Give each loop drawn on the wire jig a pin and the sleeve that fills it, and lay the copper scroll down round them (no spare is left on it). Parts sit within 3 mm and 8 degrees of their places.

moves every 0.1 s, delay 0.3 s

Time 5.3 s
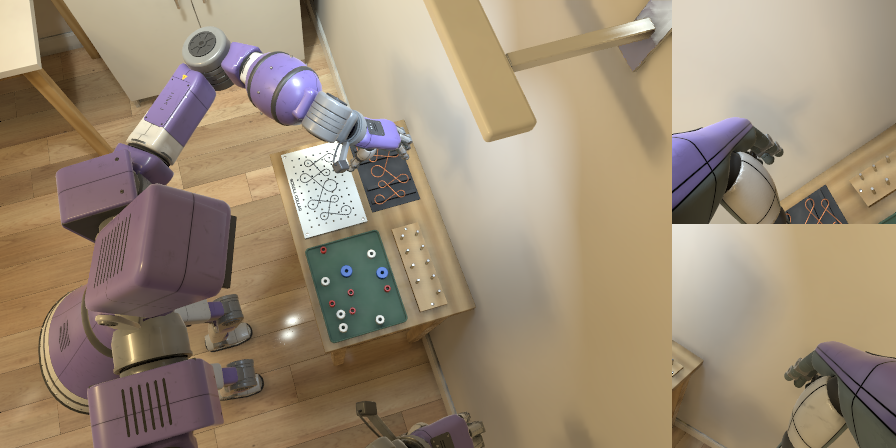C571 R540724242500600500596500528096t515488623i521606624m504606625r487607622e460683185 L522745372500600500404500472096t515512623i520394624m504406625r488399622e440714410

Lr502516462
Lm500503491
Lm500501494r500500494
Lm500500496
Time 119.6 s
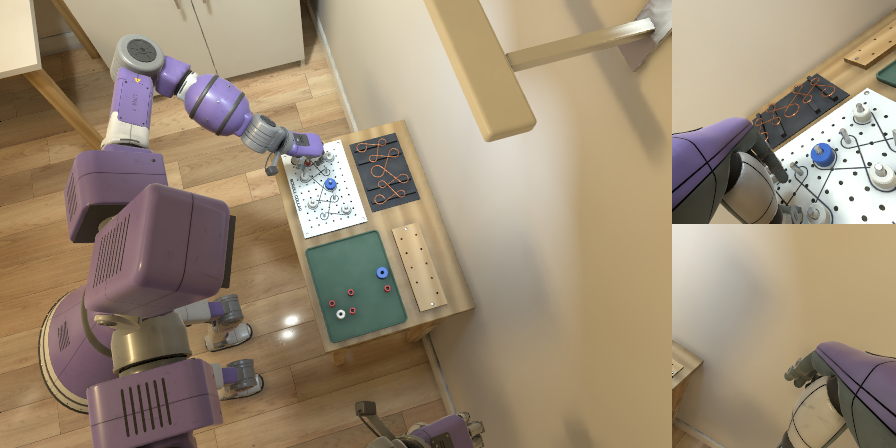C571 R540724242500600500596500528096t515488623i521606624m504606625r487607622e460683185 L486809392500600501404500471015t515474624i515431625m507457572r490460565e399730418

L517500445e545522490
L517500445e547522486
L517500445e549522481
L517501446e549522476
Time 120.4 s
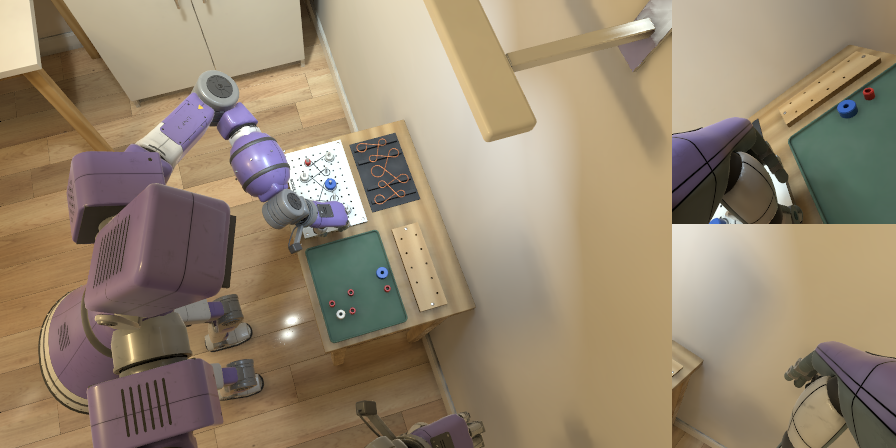C571 R540724242500600500596500528096t515488623i521606624m504606625r487607622e460683185 L500809349500600501404500471015t515474624i515431625m506456574r490460566e437749406

L516502450e535513460
L514504456e527512463
L509511470e516511473
L504517484
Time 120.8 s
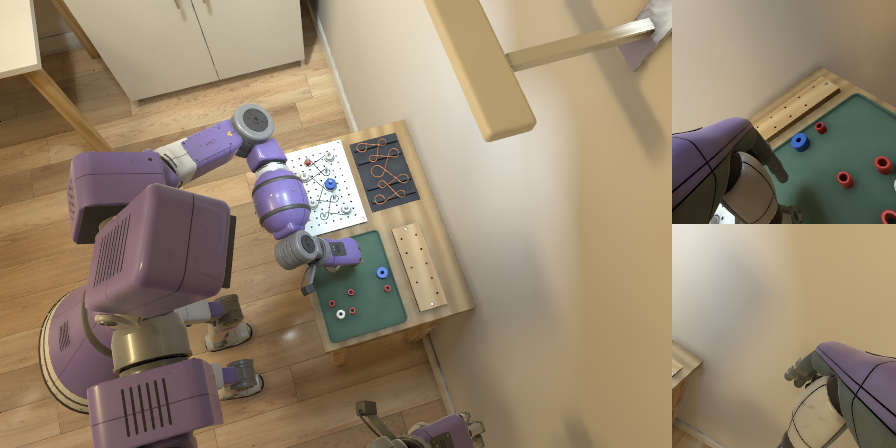C571 R540724242500600500596500528096t515488623i521606624m504606625r487607622e460683185 L508809324500600501404500471015t515474624i515431625m506456574r490460566e455756389

L501515494
hold
hold
hold
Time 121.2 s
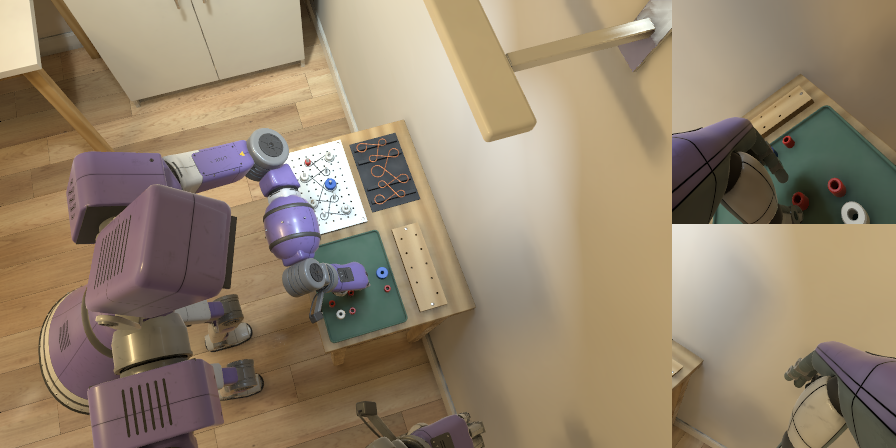C571 R540724242500600500596500528096t515488623i521606624m504606625r487607622e460683185 L510815317500600501404500471015t515474624i515431625m506456574r490460566e459760381

L500505501t500496500i500503500
L500510501i500504500
L500511501t500496500i500504500
L500508500t500496500i500504500
L500505499i500504500
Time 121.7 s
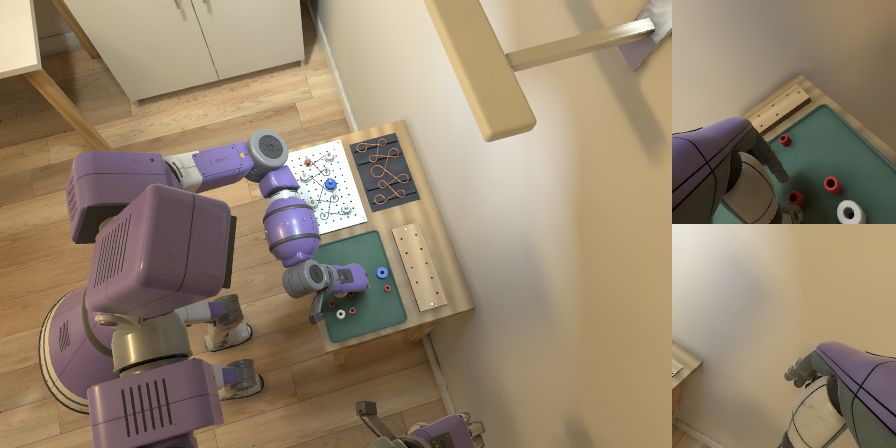C571 R540724242500600500596500528096t515488623i521606624m504606625r487607622e460683185 L510817318500600501404500471012t515472624i515433625m506457574r490460566e459761381

Lt499497500i500504500
L500500500t499496500i500505500
L500498501t500496500
L500492501t500499500i500502500
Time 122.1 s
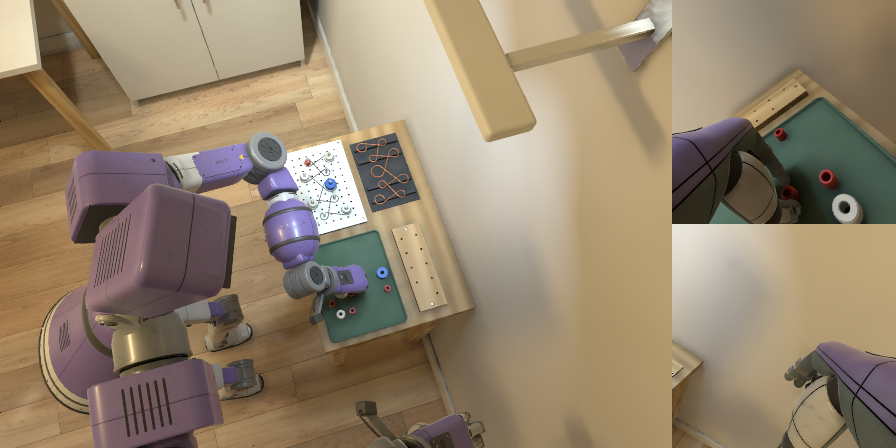C571 R540724242500600500596500528096t515488623i521606624m504606625r487607622e460683185 L510819318500600501404500471006t515468624i515437625m506456574r490460566e458762380

L500483502t501495498i501506498m500500499r500500499
L499474509t501491497i501510497m500500497r500500497e501485512
L496470519t502489496i502511496e497481520
L494479533t501488496i502511496m500500497r500500497e485483531
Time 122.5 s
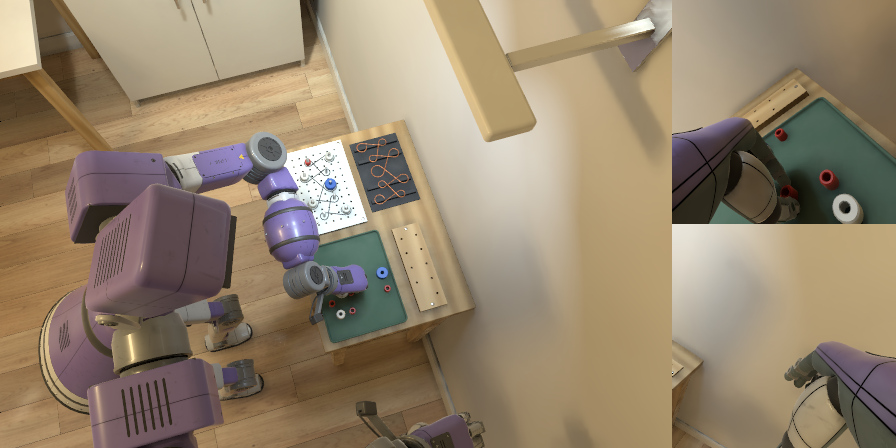C571 R540724242500600500596500528096t515488623i521606624m504606625r487607622e460683185 L510816318500600500404500471004t515467625i515439626m506456574r490460566e458761381

L491492545m500500497r500500497e473486538
L490499551m500500497e466486540
L490501552t501489497m500500497r500500497e463485537
L490501551e461483534
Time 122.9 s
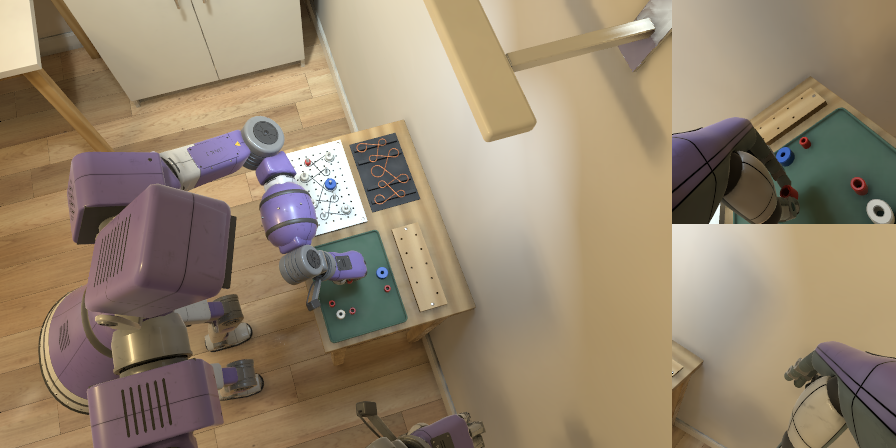C571 R540724242500600500596500528096t515488623i521606624m504606625r487607622e460683185 L507807331500600501404501471003t515466624i516440625m506456570r490460562e453754393

L490500552m500500497r500499497e459482531
L490500551e460482526
L490500552t502488497m500500497r500499498e459481523
L491500553e460480519
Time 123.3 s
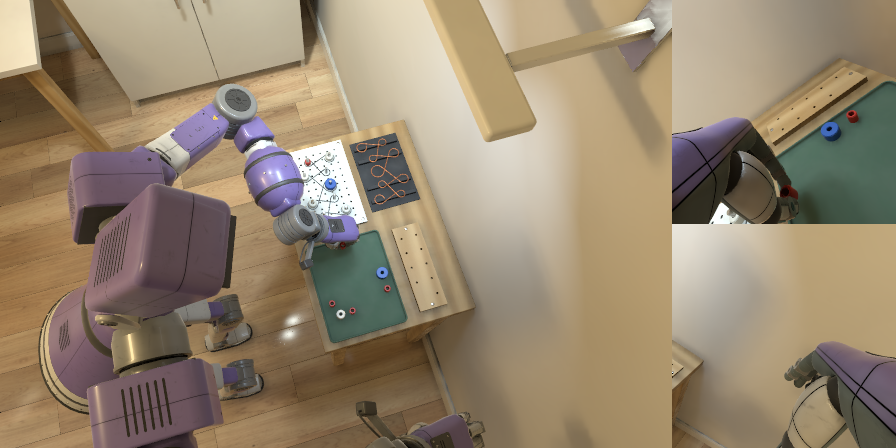C571 R540724242500600500596500528096t515488623i521606624m504606625r487607622e460683185 L503807353500600500404500471003t515466624i516440625m506456567r490460559e436747407

L491500551m500499498r500499499
L490500551
L490500552
L491500550m500500499r499499499
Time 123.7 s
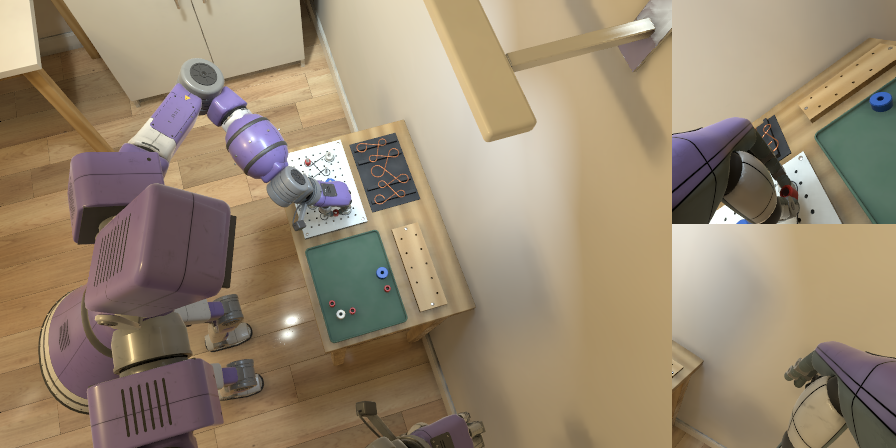C571 R540724242500600500596500528096t515488623i521606624m504606625r487607622e460683185 L499807374500600500404500471003t515466624i516440625m506456564r490458557e420739415

L492501545
L494504532
L496508520
L498506508
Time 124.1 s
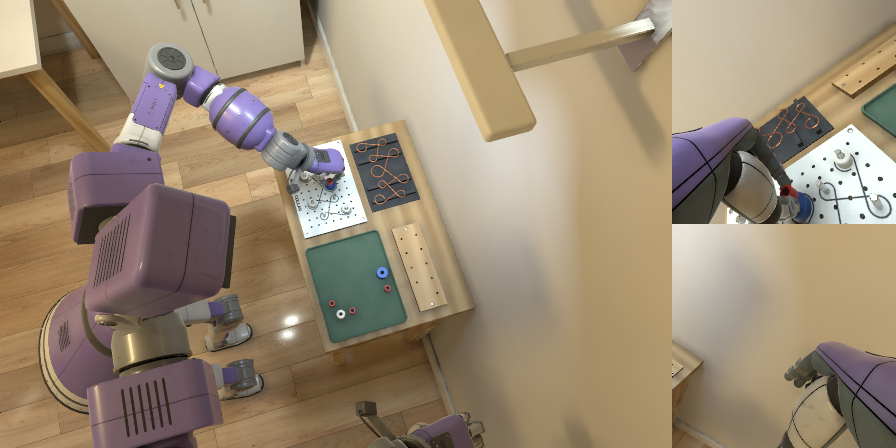C571 R540724242500600500596500528096t515488623i521606624m504606625r487607622e460683185 L495807395500600500404500471003t515466624i516440625m506455563r489457556e407733418

hold
L500500500
hold
hold
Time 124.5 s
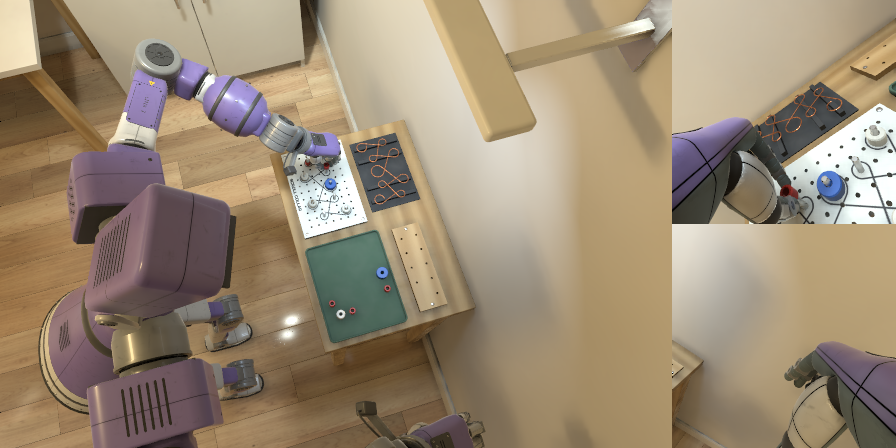C571 R540724242500600500596500528096t515488623i521606624m504606625r487607622e460683185 L494809400500600500404500471003t515466624i516440625m506455563r489457556e405732418

L500502499
L499505499
L499509499
L499513500
L500516500
L500515500
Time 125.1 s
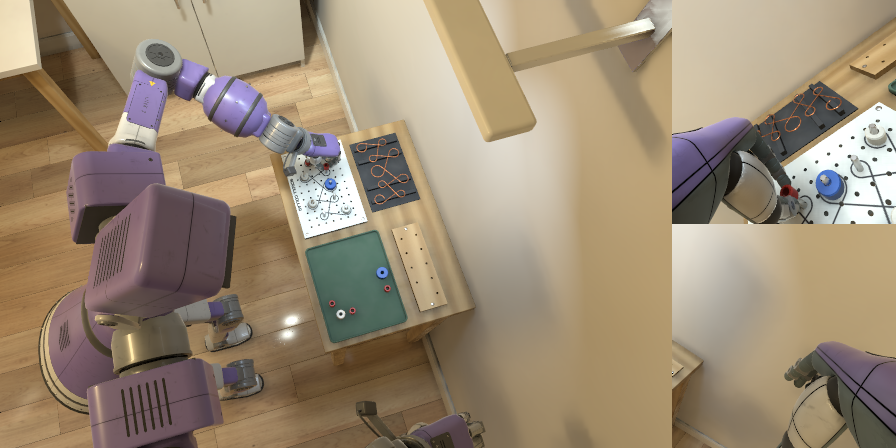C571 R540724242500600500596500528096t515488623i521606624m504606625r487607622e460683185 L493811400500600500404500471003t515466624i516440625m506455563r489457556e405733418

L500509499
L500503500
hold
hold
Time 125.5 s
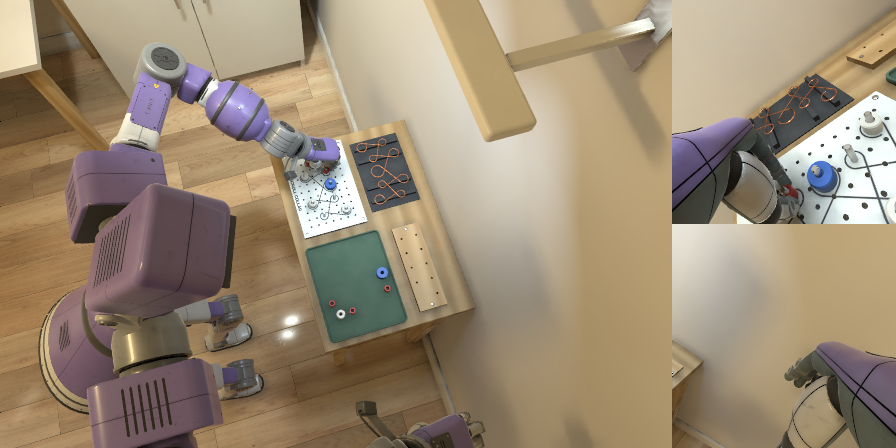C571 R540724242500600500596500528096t515488623i521606624m504606625r487607622e460683185 L493817400500600500404500471003t515466624i516440625m506455563r489457556e406735417

L500501500t501491498i501508498
Lt500497499i500503499
Lt500501500i500499500
Li500499500
Lt500502500i500498500
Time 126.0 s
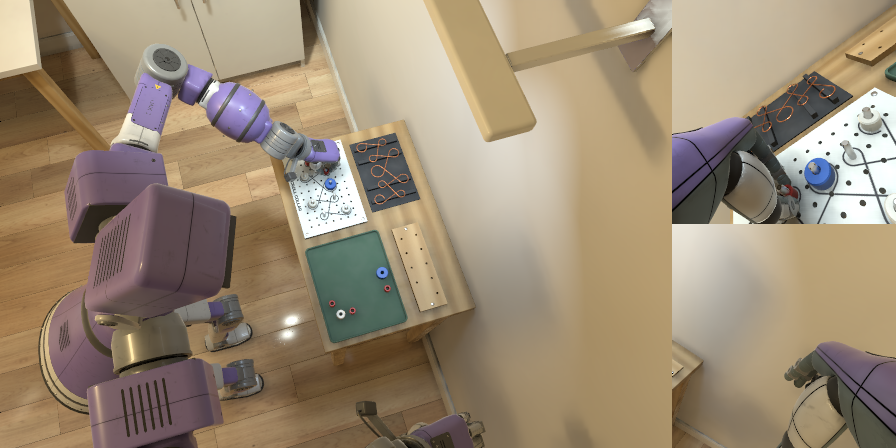C571 R540724242500600500596500528096t515488623i521606624m504606625r487607622e460683185 L493817400500600501404500471003t515466625i516439625m506455563r489457556e407735417

L500499500t500502500i500498500
L500489500t500506500i500496500m500500502r500501502
L500479497500501500500t500505500r500501505
L501478482500504500500t500503500m500501507r501503506e500490502
L502485464500506500500i499499500m500501504r501502507
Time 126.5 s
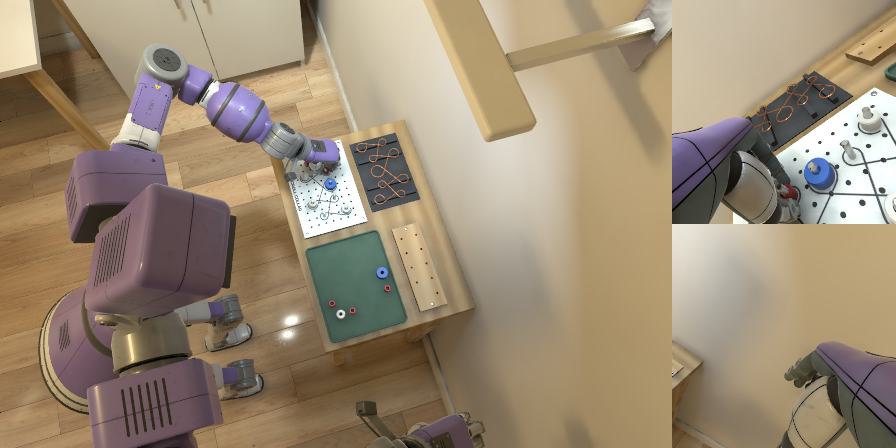C571 R540724242500600500596500528096t515488623i521606624m504606625r487607622e460683185 L493816400500600500404500471009t515470625i516436625m506455563r489457556e406735418

L503492452500508500500m500501507
L503498446500509500500m500500505r500500504
L503500444500509500500m500500505
L503500444500509500500
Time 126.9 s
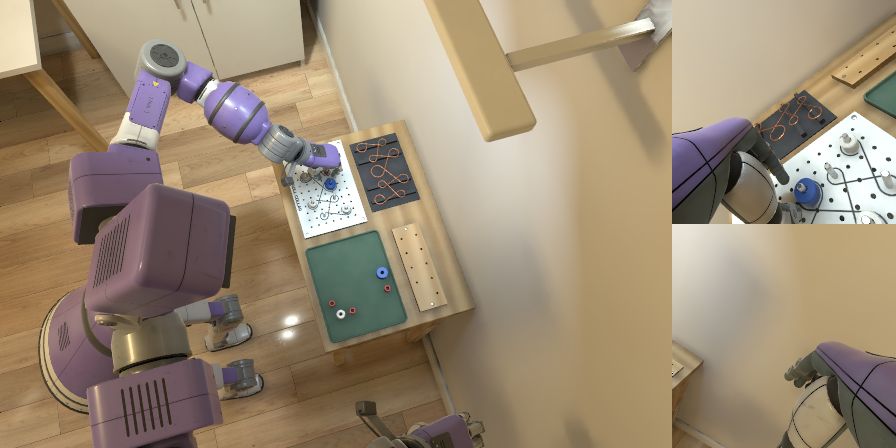C571 R540724242500600500596500528096t515488623i521606624m504606625r487607622e460683185 L494809384500600501402500480013t515473625i515433625m506457570r490460564e409734418

L503500443499510501500m500500502e532515491
L503500444499510501500e534515488
L503500444500510500500e535517485
L502500444500509500500e536518481
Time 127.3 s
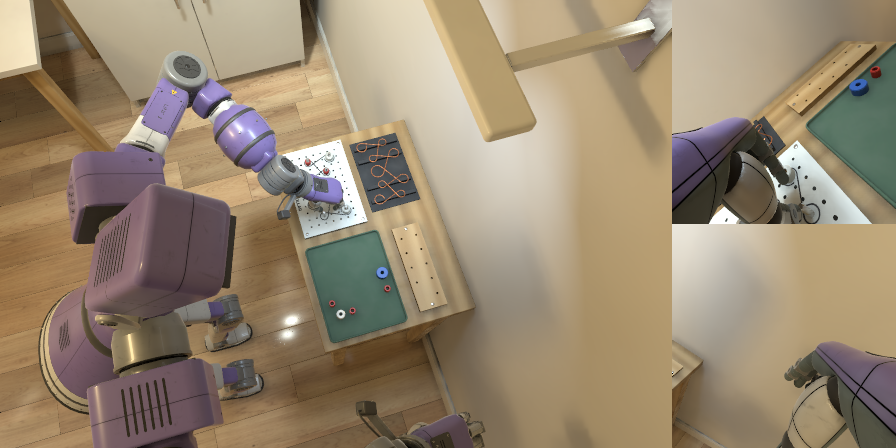C571 R540724242500600500596500528096t515488623i521606624m504606625r487607622e460683185 L495809364500600500400500492013t515473625i515433625m506457574r490460566e420740415

L502501445500509500500e537517478
L503500445500509500500e537517475
L503500445500509500500e537516472
L502500446500509500500e535515469
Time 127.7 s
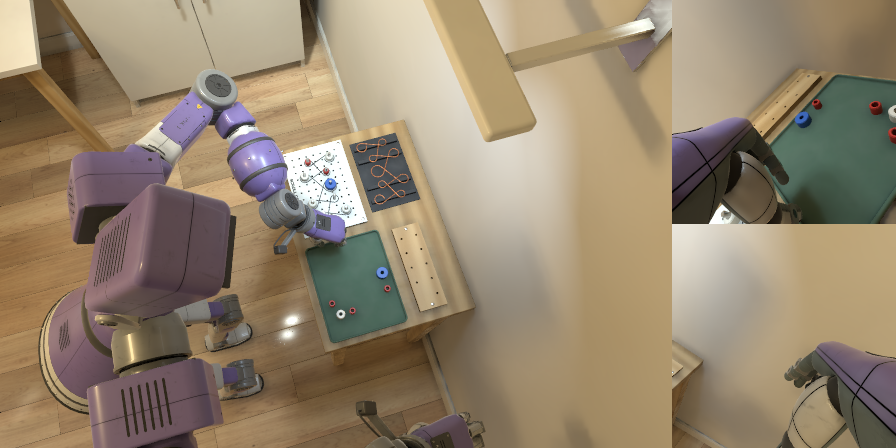C571 R540724242500600500596500528096t515488623i521606624m504606625r487607622e460683185 L497809337500600501400500508012t515473625i515433625m506457574r490460566e436748407

L502502453500509500500e528513471
L502506460499508500500e521512474
L501513476e511511482
L500517488
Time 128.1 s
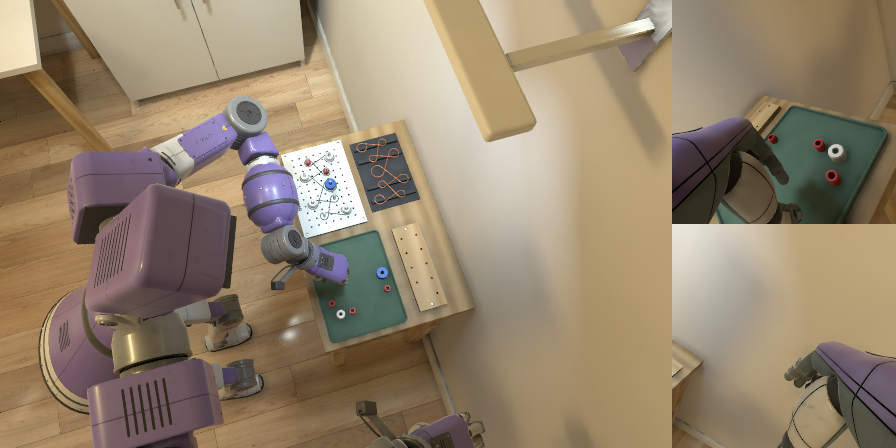C571 R540724242500600500596500528096t515488623i521606624m504606625r487607622e460683185 L498809318500600501402500519012t515473625i515433625m506457574r490460566e451754394

L500512496
L500505499
hold
hold
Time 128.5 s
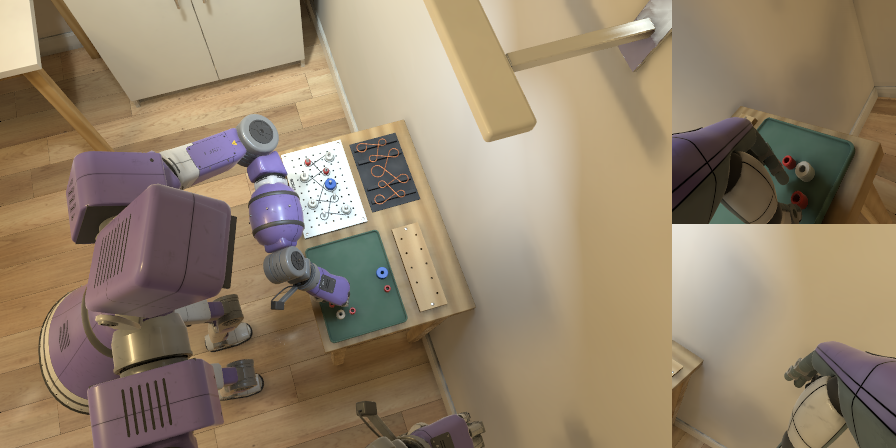C571 R540724242500600500596500528096t515488623i521606624m504606625r487607622e460683185 L498815310500600500403500523012t515473625i515433625m506457574r490460566e453758389

L500505500t500496500i500503500
L500510500t500494500i500505500
L500511500i500506500
L500508500t500495500i501506500
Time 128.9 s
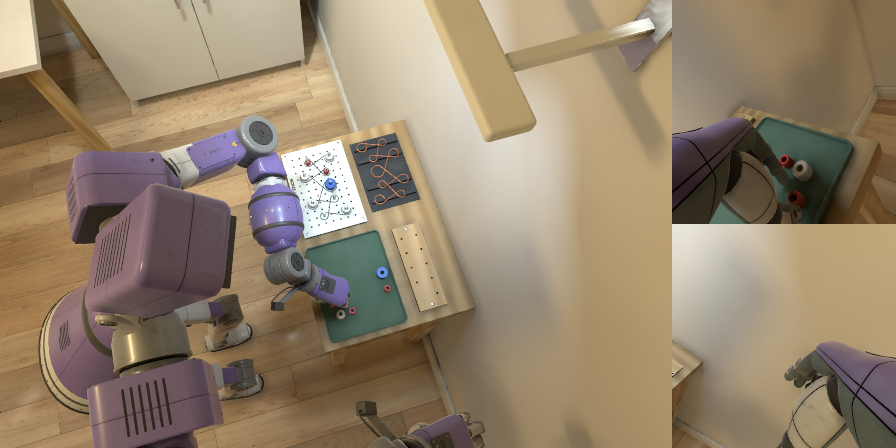C571 R540724242500600500596500528096t515488623i521606624m504606625r487607622e460683185 L498816311500600500403500523012t515472625i515434626m506457574r490460566e453759389

L500504500t500495500i501506500
Lt500498499i500503499
Lt501494498i501507498m500500498r500500499
L500500501t501489496i502511496m500500497r500500497
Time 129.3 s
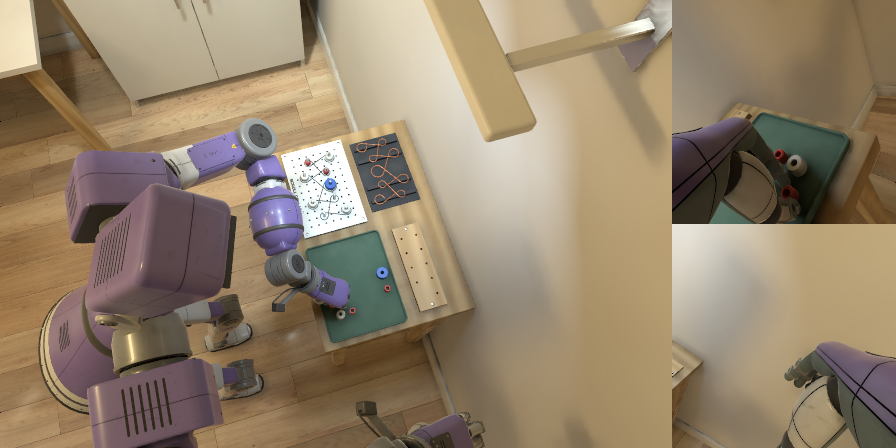C571 R540724242500600500596500528096t515488623i521606624m504606625r487607622e460683185 L498819310500600500403500523004t515467625i516439626m506457574r490460566e452761388

L500493500t501488496i502511496
L501483501t501488496i502512496m500500497r500500497
L501473507m500500497r500500497e504484509
L501470517501498500500m500500497e500479515
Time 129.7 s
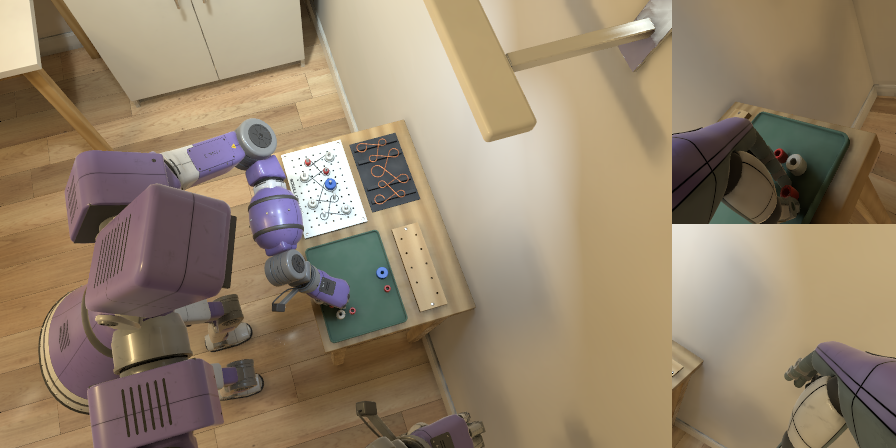C571 R540724242500600500596500528096t515488623i521606624m504606625r487607622e460683185 L498817311500600500403500522002t515466624i516440625m506457572r490460563e452760389

L501479531500494500500m500500497r500500497e488482522
L501492543500490500500e477487527
L500499550500488500500t502488497m500500497r500499497e471489528
L501499552500488500500e469487527
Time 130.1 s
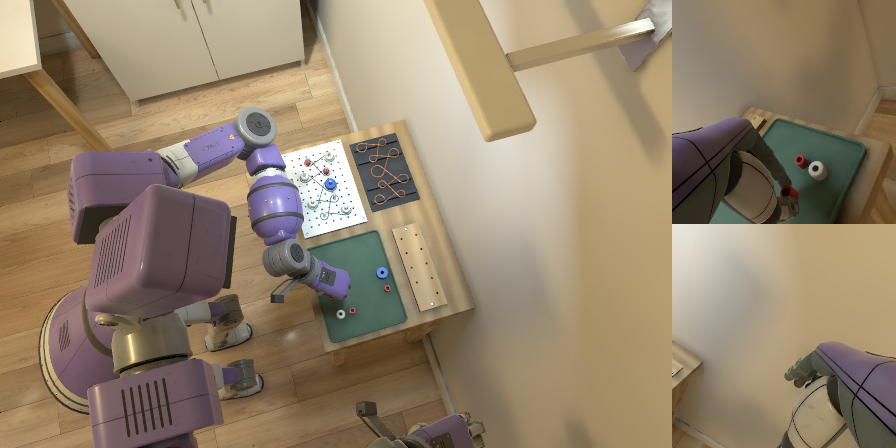C571 R540724242500600500596500528096t515488623i521606624m504606625r487607622e460683185 L499808318500600500402500519002t515466624i516440626m506456568r490460560e451753395

L501500553500489500500m500500497r500499498
L501501553500489500500
L501501553500489500500
L502500552501489500500m500499498r500499499
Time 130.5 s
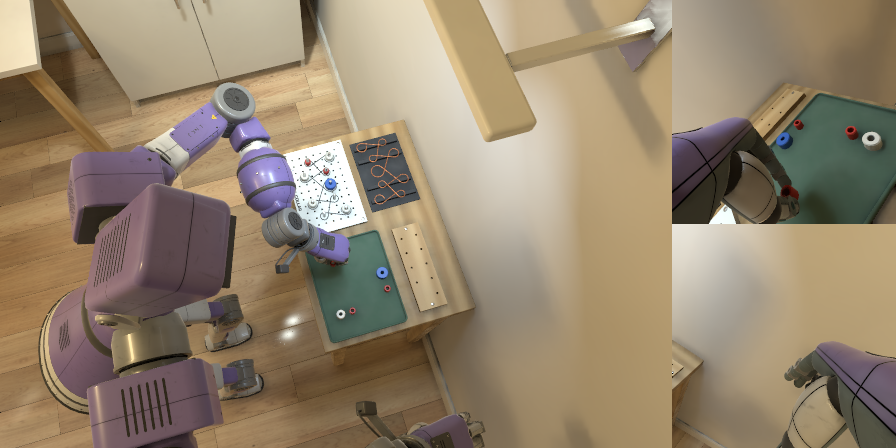C571 R540724242500600500596500528096t515488623i521606624m504606625r487607622e460683185 L499807342500600500400500500002t515466624i516440626m507456565r490459557e438748406

L502500552501489500500e474484514
L501500552500489500500e475483512
L501500549500489500500
L501500546500490500500
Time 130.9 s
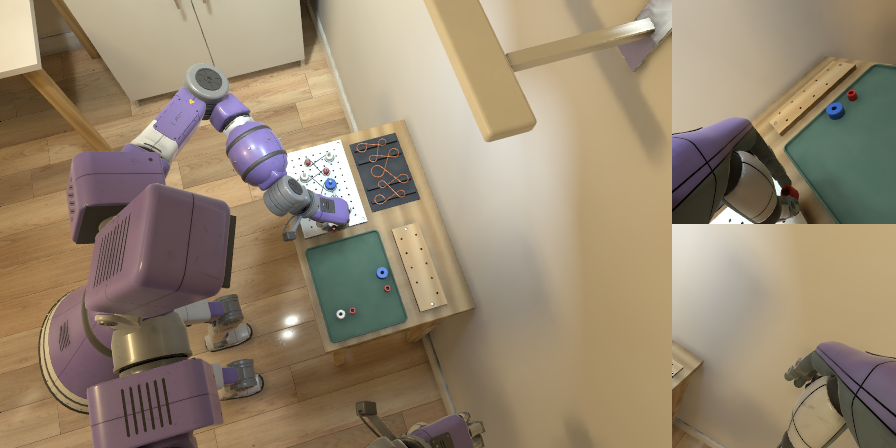C571 R540724242500600500596500528096t515488623i521606624m504606625r487607622e460683185 L499807362500600500401500485003t515466624i516440626m507455563r490458556e425742413

L501504531500493500500
L500508517
L500507505
hold
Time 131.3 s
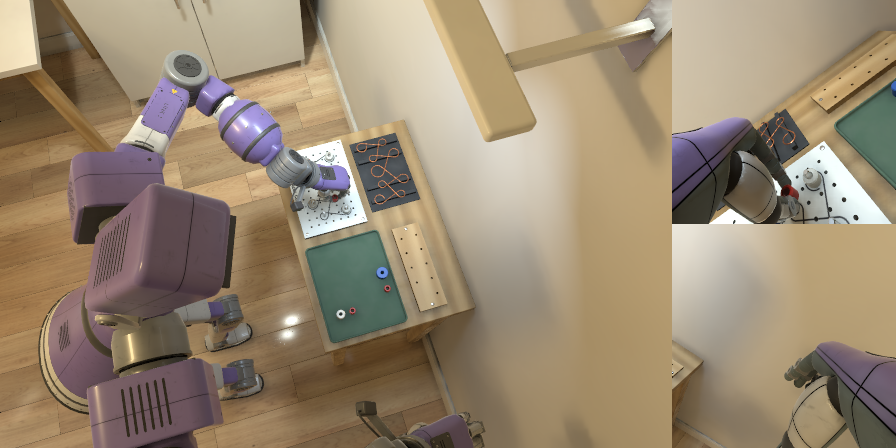C571 R540724242500600500596500528096t515488623i521606624m504606625r487607622e460683185 L499808380500600500404500472003t515466624i516440626m507455563r490458556e417738416

L500500500
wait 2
L500502500
L499505499
L499510499
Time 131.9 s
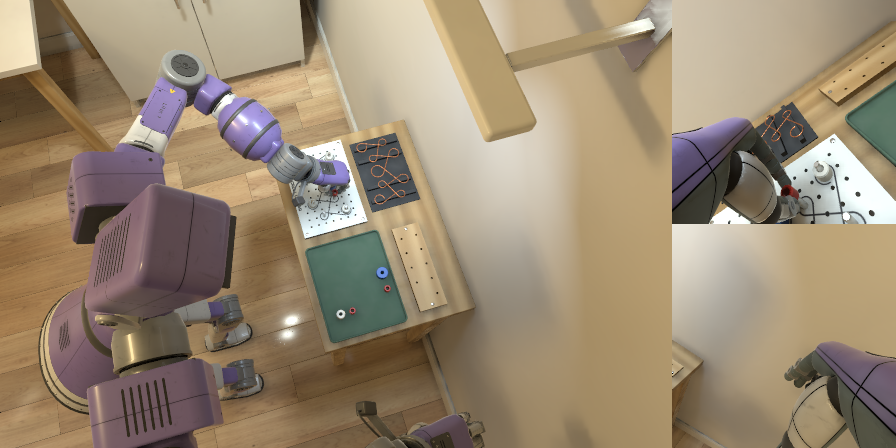C571 R540724242500600500596500528096t515488623i521606624m504606625r487607622e460683185 L499810381500600500404500472003t515466624i516440626m507455563r490458556e416738416

L500513499
L500515500
L500514500
L500509500
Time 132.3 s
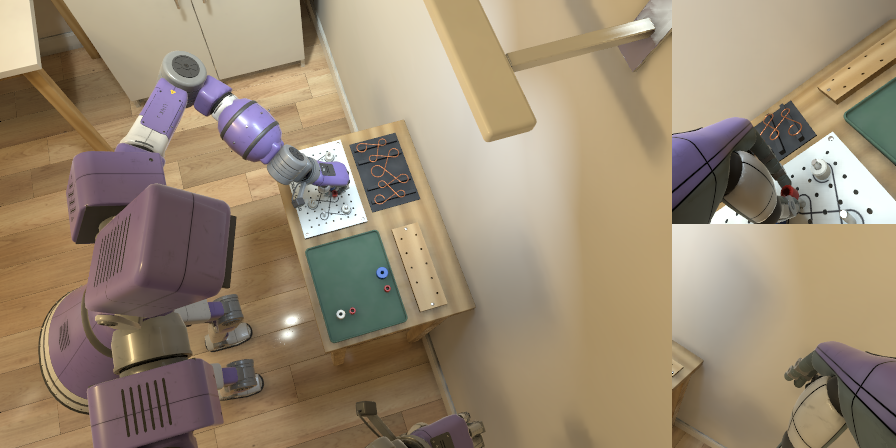C571 R540724242500600500596500528096t515488623i521606624m504606625r487607622e460683185 L499812381500600500404500472003t515466624i516440626m507455563r490458556e417740415

L500503500
hold
hold
L500501500t501494498i500506498
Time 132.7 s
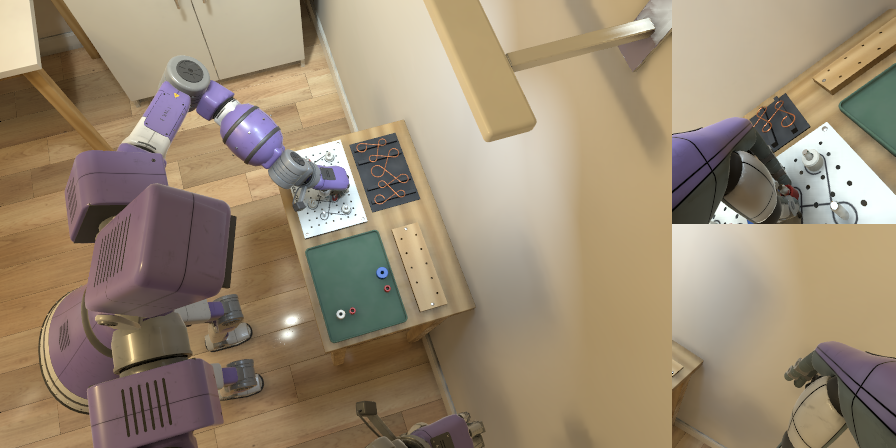C571 R540724242500600500596500528096t515488623i521606624m504606625r487607622e460683185 L499817381500600500404500472003t515466624i516440626m507455563r490458556e417742415

Lt500501500i500501500
Li500499500
Lt500501500i500498500
Lt500502500i500498500
L500499500t500503500i500497500
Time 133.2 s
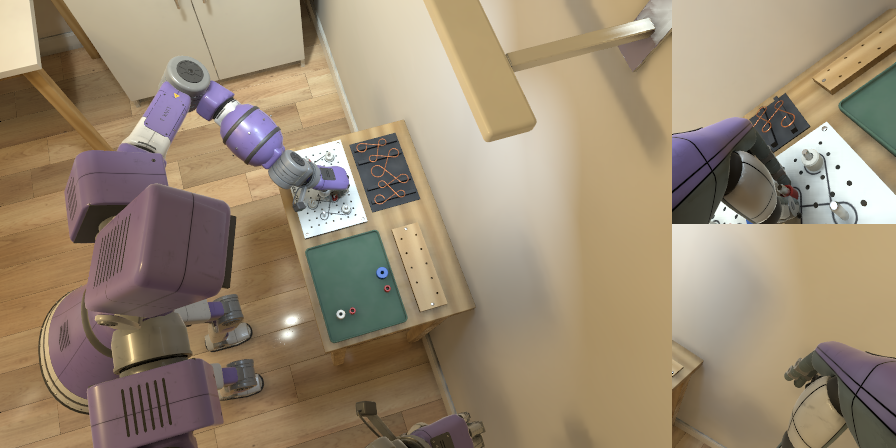C571 R540724242500600500596500528096t515488623i521606624m504606625r487607622e460683185 L499817381500600500404501472005t515467625i516439626m507455563r490458556e417742415

L500489500t501507500i500493500m500501504r500501504
L501479497t500506500i499495500r500502506
L503479484500505500500m500501508r500502507e506492501
L505485468500511500500m500501507r500501506e515497498
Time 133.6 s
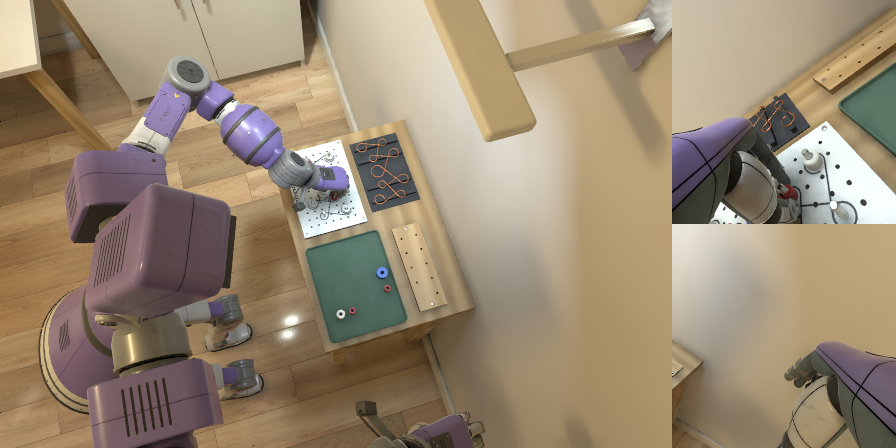C571 R540724242500600500596500528096t515488623i521606624m504606625r487607622e460683185 L499817381500600500404500472009t515470625i516436626m507455563r490458556e417741415

L507491454500515500500m500500502
L508497448500517501500m500500502
L509499444500519500500m500500502r500500501
L509500443500519500500e534510485
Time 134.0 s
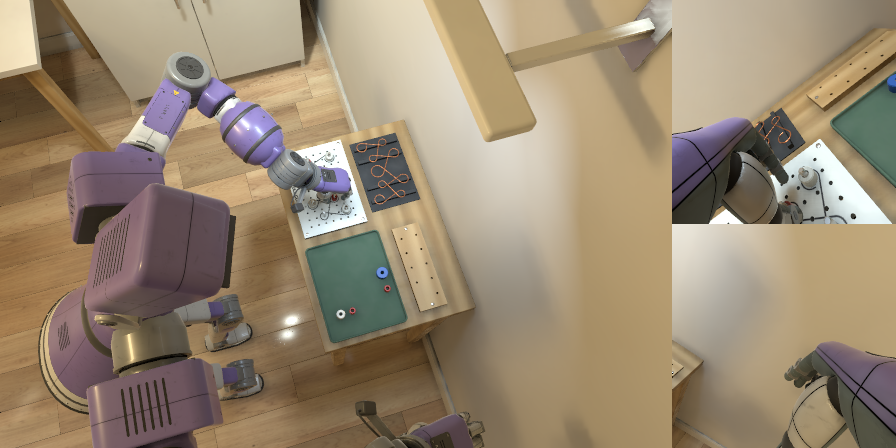C571 R540724242500600500596500528096t515488623i521606624m504606625r487607622e460683185 L501809372501600500402501481015t515475625i515432626m507457571r490460564e422740414

L508501443500519500500m499500502e535509482
L508500445500519500500m499499502e534508480
L508500444499519500500e535508477
L509500445499518500500e535506475
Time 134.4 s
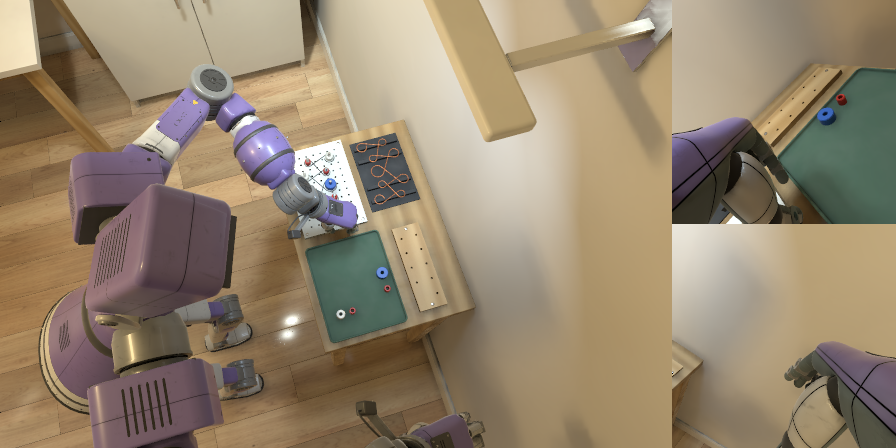C571 R540724242500600500596500528096t515488623i521606624m504606625r487607622e460683185 L504809349500600501400500508015t515475625i515432626m507457573r490460566e436745408

L509500445500518500500e535505472
L508500446500519500500e534503470
L506502456500516500500e526503474
L505505468499512500500e518503480
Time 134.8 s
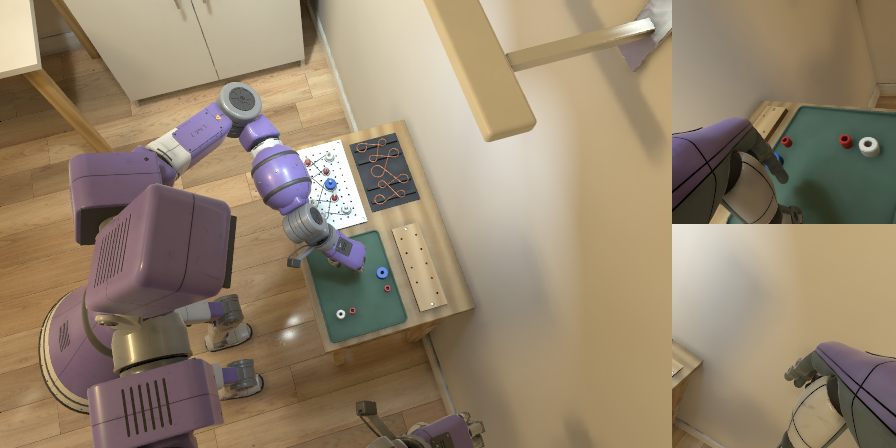C571 R540724242500600500596500528096t515488623i521606624m504606625r487607622e460683185 L509809322500600501408500538016t515475625i515432626m506456574r490460566e451748398

L503512480499507500500
L501518491
L501513496
hold
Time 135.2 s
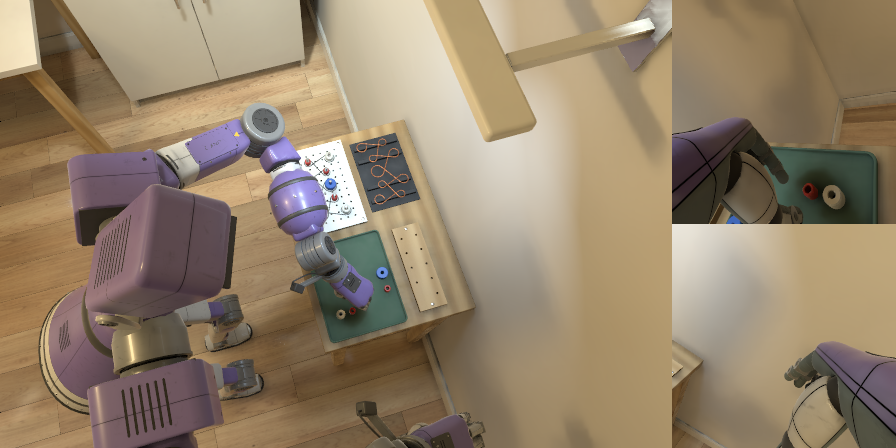C571 R540724242500600500596500528096t515488623i521606624m504606625r487607622e460683185 L511811308500600500416500554016t515475625i515432626m506456574r490460566e460749389

hold
hold
L500505500t500494500i500507500
L500510499
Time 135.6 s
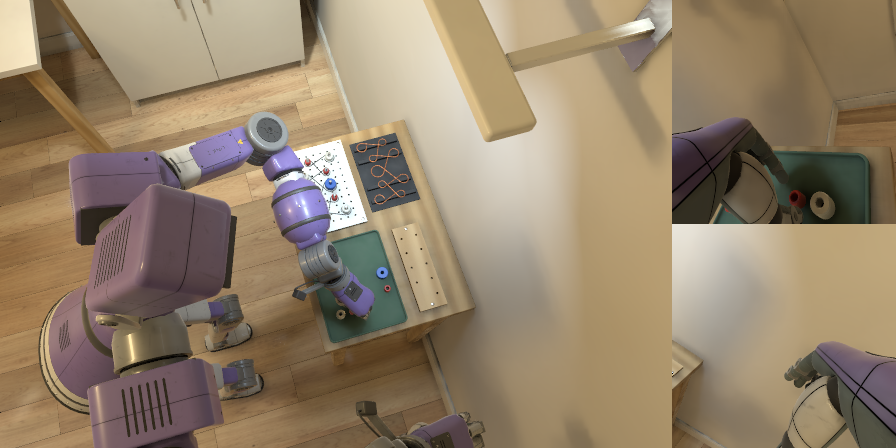C571 R540724242500600500596500528096t515488623i521606624m504606625r487607622e460683185 L511815306500600500416500555016t515475625i515432626m506456574r490460566e460751387

L499511499t500494500i501507500
L499509500t500495500i501507500
Lt500495500i501507500
Lt500499499i500503499
Lt501494498i501506497m500500499
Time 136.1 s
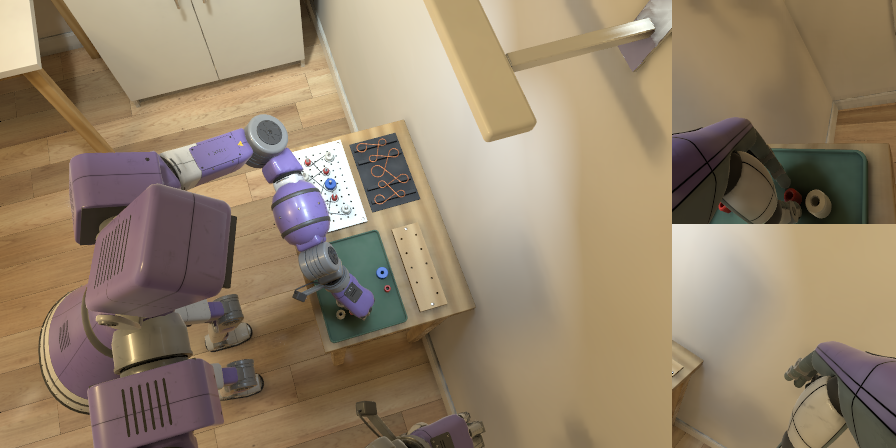C571 R540724242500600500596500528096t515488623i521606624m504606625r487607622e460683185 L511819306500600500416500555006t515469625i516440626m506456575r490460566e459754386

L500499500t501490497i501510496m500500497r500500497
L500491500t502487496i502511496
L500481501t501487496m500500497r500500497
L499474508500498500500i502511496m500500497r500500497
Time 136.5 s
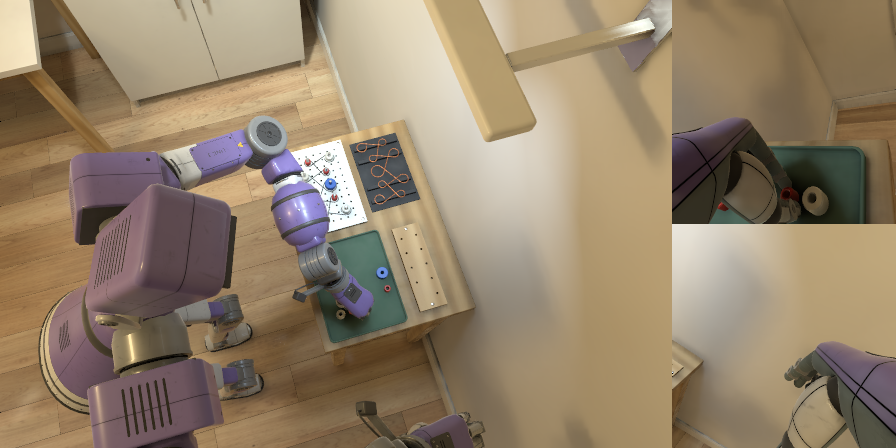C571 R540724242500600500596500528096t515488623i521606624m504606625r487607622e460683185 L511819306500600500416500555004t515468624i516442625m506456574r490460566e459754386

L495472516500495500500m500500497e495483515
L492480528500489500500t501489497m500500497r500500497e486487521
L489492537500484500500e478495524
L488500543500482500500m500500497r500499497
